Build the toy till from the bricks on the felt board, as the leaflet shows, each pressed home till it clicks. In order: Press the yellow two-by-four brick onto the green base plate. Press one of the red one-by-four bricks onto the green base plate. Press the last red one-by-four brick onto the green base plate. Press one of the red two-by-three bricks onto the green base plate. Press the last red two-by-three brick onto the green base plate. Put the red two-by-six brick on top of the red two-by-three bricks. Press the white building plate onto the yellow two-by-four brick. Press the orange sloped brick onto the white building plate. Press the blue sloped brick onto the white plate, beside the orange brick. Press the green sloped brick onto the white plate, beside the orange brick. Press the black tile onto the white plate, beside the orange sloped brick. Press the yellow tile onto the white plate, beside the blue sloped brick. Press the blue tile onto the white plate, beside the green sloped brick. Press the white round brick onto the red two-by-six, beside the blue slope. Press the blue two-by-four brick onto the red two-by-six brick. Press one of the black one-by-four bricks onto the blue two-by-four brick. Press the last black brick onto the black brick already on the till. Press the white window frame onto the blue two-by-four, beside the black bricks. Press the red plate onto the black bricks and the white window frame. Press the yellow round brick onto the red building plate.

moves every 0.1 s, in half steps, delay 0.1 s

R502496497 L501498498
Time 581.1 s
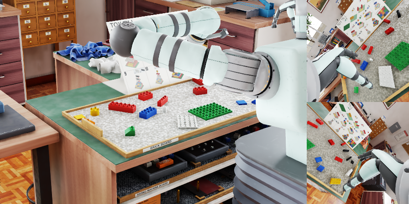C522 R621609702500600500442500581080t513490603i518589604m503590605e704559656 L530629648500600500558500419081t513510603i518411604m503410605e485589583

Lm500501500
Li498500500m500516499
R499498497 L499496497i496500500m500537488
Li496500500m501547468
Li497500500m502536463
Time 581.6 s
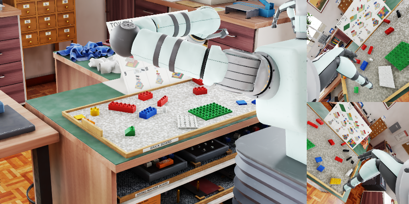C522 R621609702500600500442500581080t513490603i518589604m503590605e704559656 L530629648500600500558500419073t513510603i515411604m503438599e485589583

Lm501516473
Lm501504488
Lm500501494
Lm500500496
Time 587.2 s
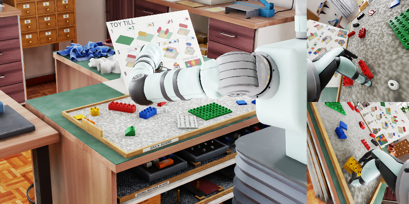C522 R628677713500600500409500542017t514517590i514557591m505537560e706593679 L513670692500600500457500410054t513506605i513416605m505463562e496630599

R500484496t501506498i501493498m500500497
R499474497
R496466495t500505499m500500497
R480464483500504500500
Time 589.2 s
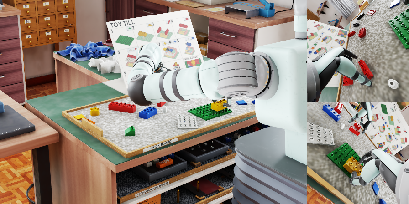C522 R562671668501600501439500579016t514518591i514558592m505538553e635636695 L512670692500600500457500410054t513506605i513416605m505463562e496630599

R498506496
R503504499
hold
hold
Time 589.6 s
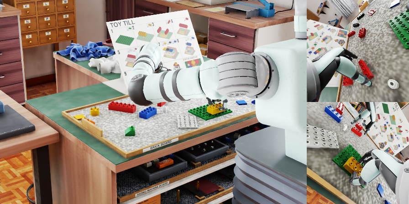C522 R559673667500600500440500580016t514518591i514558592m505538553e632638693 L513670692500600500457500410054t513506605i513416605m505463562e496630599

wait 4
R503498499
hold
hold
hold
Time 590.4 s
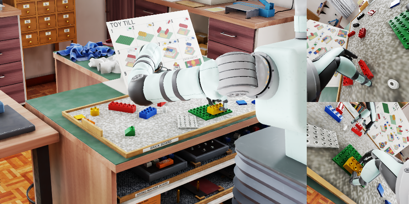C522 R560673667500600500440500580016t514518591i514558592m505538553e633638693 L513670692500600500457500410054t513506605i513416605m505463562e496630599

R503498499501502498500
R503498499498502499500
R501498498
R501500498
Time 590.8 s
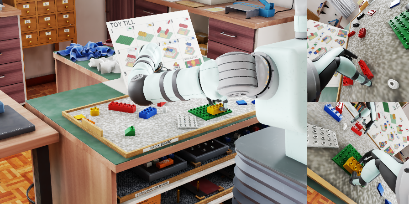C522 R560674667500600499440501580016t514518591i514558592m505538553e633638693 L513670692500600500457500410054t513506605i513416605m505463562e496630599

R501504498
R503504499
R504502498
hold
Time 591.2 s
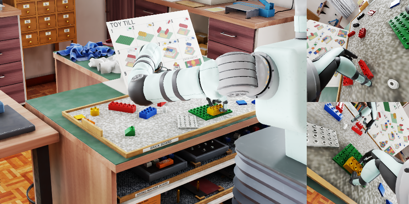C522 R560675667500600499440501580016t514518591i514558592m505538553e633639693 L513670692500600500457500410054t513506605i513416605m505463562e496630599

hold
R501498498t500504498i501494498
R502496497501502498500t500501500i500498500
R504494498t500499500i500501500
Rt500498500i500501500
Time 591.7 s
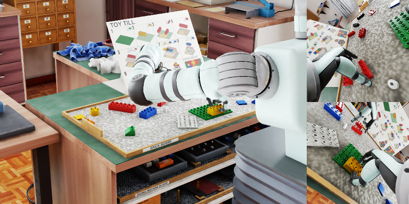C522 R560675667501600500441501581017t514519591i514559592m505538553e633639693 L513670692500600500457500410054t513506605i513416605m505463562e496630599

Rt500498500i500502500
R501492498t500497500i500502500
R501474498t499496500i499505500m500500501
R499462502i499504499m500499505
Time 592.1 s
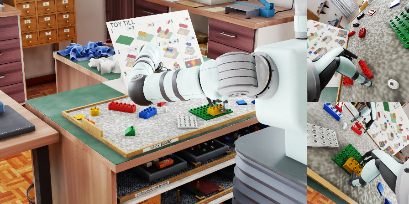C522 R560672667501600500441501581022t514515591i514562592m505538553e632637694 L513670692500600500457500410054t513506605i513416605m505463562e496630599

R487476518495500497500t500499499m500500505
R475496529490500494500m500500505
R482508522491500495500t500501500m500500505
R496514507
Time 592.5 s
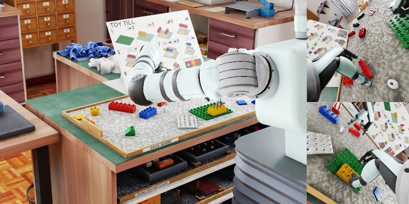C522 R556670671504600495441507581024t514514590i513565591m505537559e631635694 L513670692500600500457500410054t513506605i513416605m505463562e496630599

R503518499
R502518497
R502520497
R503524499
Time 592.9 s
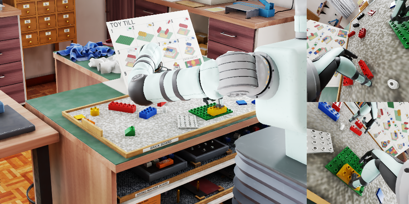C522 R556673671504600494441507581023t512514590i513565591m505537562e632637694 L513669692500600500457500410054t513506605i513416605m505463562e496630599

R502524501
R502518501t502499501
R502508501503500499500t502498501
R503498499t502498502
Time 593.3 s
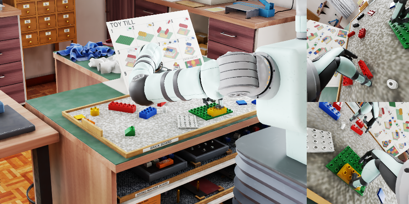C522 R556674671505600493441508580023t512515590i513565591m505537562e632638693 L513670692500600500457500410054t513506605i513416605m505463562e496630599

hold
R502498497
Rt502499501
hold
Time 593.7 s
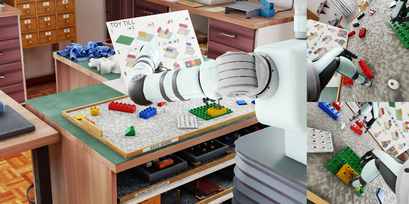C522 R556674672505600494441508580024t513514591i513565591m505537562e631637694 L513670692500600500457500410054t513506605i513416605m505463562e496630599

hold
R501486498
R501476498
R501482498t499500500
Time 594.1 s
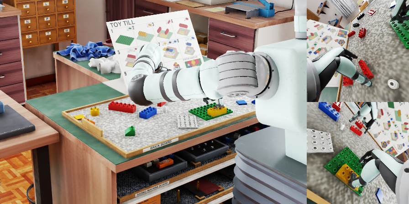C522 R556672672505600495441507580024t514513591i513565591m505537562e631637694 L513670692500600500457500410054t513506605i513416605m505463562e496630599

hold
hold
R503496499
R506494501500498500500t500503499i500497500 L501500498t500498500i500502500
R520482510502490501500t500502499i500499500 L502514501t500496498i500504499
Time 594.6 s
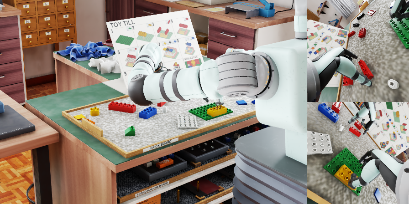C522 R556671672505600495441507580024t513514591i513565591m505537562e631635695 L513670692500600500457500410054t513506605i513416605m505463562e496630599

R539468524501482503500t500504499i500496499m500500499 L502526504t500496498
R560466539501470503500t500503500i500498500m500500501 L502524504498500499500t500496496i500501498
R576470552503462502500t500501500i500498500m500499500 L503516499t500495494i500503494
R585470557502458504500m500500501 Li500504494
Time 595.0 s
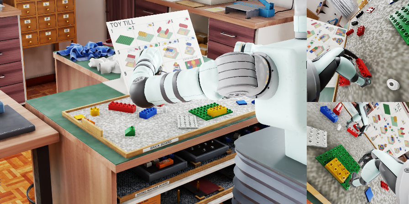C522 R566665679504600496427505568019t513517590i514561591m505537562e651632699 L512675693500600499457500410046t513500602i513420604m505463562e498633600

R587472558501458503500i500499500 Lt500495494i500504494
R587474558502456501500t500502499i500496499m500500499 Lt500496498i500500501
R584476558502456504500t500501500i500499500m501500500 Lt500495501i500504503m500500499
R575480553502460504500i500501501m500500501e604458465 L501498498t500494502i501510503m500500497
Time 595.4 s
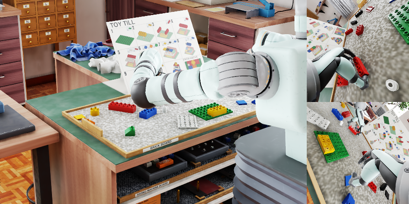C522 R583660690503600499411503545018t513517590i514560591m505537562e675625697 L513675693500600499457500410040t513496596i513422599m505463562e498633600

R566484545501466503500m500500501e576464467 L501496498t500494502i501512501
R552490534501474503500 L499492497t500492500m500500497
R535496524502482501500 L499486497i500508499m500500497
R517498510502490501500 L499474497
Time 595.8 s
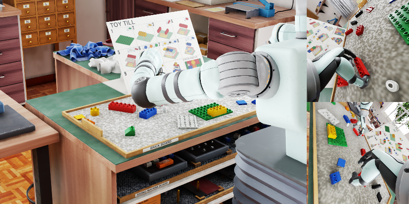C522 R598657701500600500402500521018t513518590i514561592m505537563e694616690 L513675693500600499457500410040t513496599i513425602m505463559e498633600

L502466497500498500500m500500497
L522470490502488501500
L546480482500474500500
L572486474500458500500t500495499i501511500m500500498
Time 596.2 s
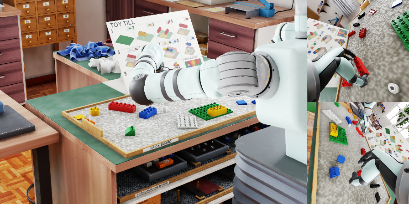C522 R600657703499600500401499516018t513518590i514561592m505537563e696615688 L515670692500600500461500408038t513493599i513422601m505463556e496630599

L593488468500448500500e501508498
L602488464498442499500e514512516
L606488464499440497500t499495499m500499498e528510534
L606486464501440498500e542508549
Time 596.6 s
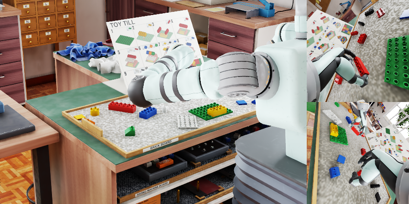C522 R600657702499600500401499516018t513518590i514561592m505537563e696615689 L534667686500600499497499400038t514493599i513422601m505463554e496631599

L605488463500440500500
L595492467500444500500
L583494471498450499500
L563496478498462499500
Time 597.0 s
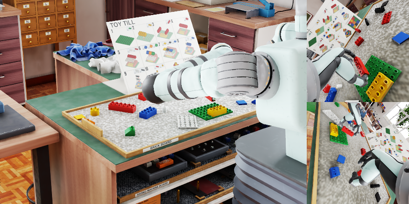C522 R600657702499600500401499516018t513518590i514561592m505537563e696615689 L557665679500600501540501409039t513493599i513422601m505462552e508633611

L543498484500474500500
L521508489
L506520494500496500500
L499524497
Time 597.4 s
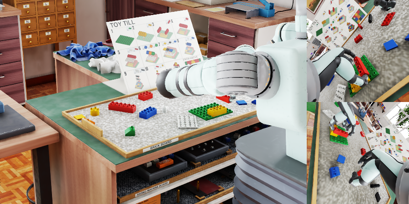C522 R600657702499600500401499516018t513518590i514561592m505537563e696615689 L567666675500600500558500419039t513493599i513422601m505462552e517633618

L499524497
hold
L499500497
hold
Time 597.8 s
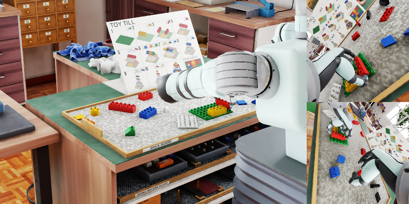C522 R600657702499600500401499516018t513518590i514561592m505537563e696615689 L567671675500600500559500419039t513493599i513422601m505462552e517635617

hold
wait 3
R498498496
hold
hold
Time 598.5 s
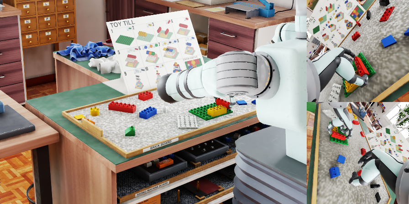C522 R600657702499600500401499516018t513518590i514561592m505537563e695615689 L567671675500600500559500419039t513493599i513422601m505462552e517635617

hold
L497504493499500502500
L494508491497502505500
L494506494
L498502496
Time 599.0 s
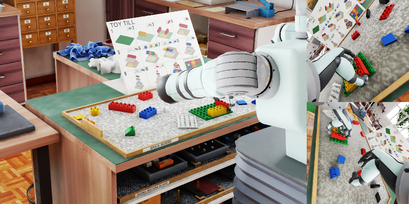C522 R600657702499600500401499516018t513518590i514561592m505537563e695615689 L566673675498600499558500419039t513493599i513422601m505462552e517636617

L499502497
L499504497
hold
hold
